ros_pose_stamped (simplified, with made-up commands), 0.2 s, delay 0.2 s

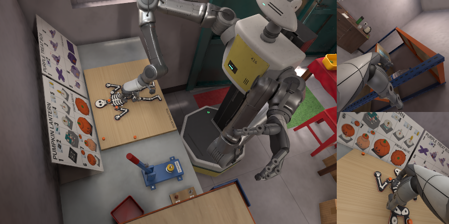R 626 -212 72, 7 5 -100, 90 -44 4, 12, tips 16 31 122, 18 71 123, 7 47 77, -11 43 71. L 555 378 576, 99 -14 -3, -14 -99 8, 104, tips 9 10 133, 25 -112 135, 7 -113 135, -11 -113 131. Base. Camera 899 433 1108, -34 -40 -85, -85 51 11
right_pose: {position: {x: 0.6264, y: -0.2124, z: 0.0723}, orientation: {x: -0.848, y: -0.528, z: -0.045, w: 0.003}}
right_gripper: {position: 0.0117}
right_thumb: {thumb_x: 0.0165, thumb_y: 0.0310, thumb_z: 0.1221}
right_index: {index_x: 0.0180, index_y: 0.0707, index_z: 0.1233}
right_middle: {middle_x: 0.0071, middle_y: 0.0471, middle_z: 0.0771}
right_ring: {ring_x: -0.0107, ring_y: 0.0432, ring_z: 0.0712}
left_pose: {position: {x: 0.5545, y: 0.3777, z: 0.5757}, orientation: {x: 0.716, y: -0.023, z: 0.694, w: 0.075}}
left_gripper: {position: 0.1037}
left_thumb: {thumb_x: 0.0088, thumb_y: 0.0099, thumb_z: 0.1331}
left_index: {index_x: 0.0249, index_y: -0.1125, index_z: 0.1348}
left_middle: {middle_x: 0.0065, middle_y: -0.1125, middle_z: 0.1353}
left_ring: {ring_x: -0.0114, ring_y: -0.1132, ring_z: 0.1313}
base: {forward: 0.0000, left: 0.0000, turn_left: 0.000}

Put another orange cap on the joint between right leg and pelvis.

right_pose: {position: {x: 0.6615, y: -0.1108, z: 0.0720}, orientation: {x: -0.848, y: -0.529, z: -0.026, w: -0.012}}
right_gripper: {position: 0.0120}
right_thumb: {thumb_x: 0.0168, thumb_y: 0.0306, thumb_z: 0.1221}
right_index: {index_x: 0.0180, index_y: 0.0708, index_z: 0.1233}
right_middle: {middle_x: 0.0071, middle_y: 0.0472, middle_z: 0.0801}
right_ring: {ring_x: -0.0107, ring_y: 0.0430, ring_z: 0.0716}
left_pose: {position: {x: 0.5553, y: 0.3787, z: 0.5743}, orientation: {x: 0.715, y: -0.023, z: 0.694, w: 0.075}}
